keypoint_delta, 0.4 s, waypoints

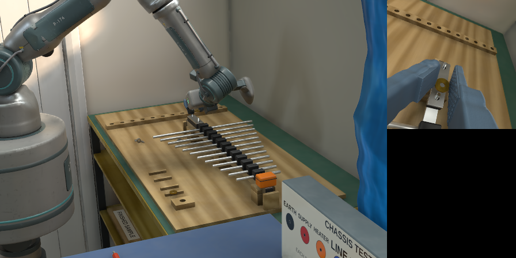R -11 583 1862, -23 50 84, 94 -10 32, 17. Base. Camera 707, -2 33 94, 100 5 0

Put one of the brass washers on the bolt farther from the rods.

R506528500499499498490501496 B500500500
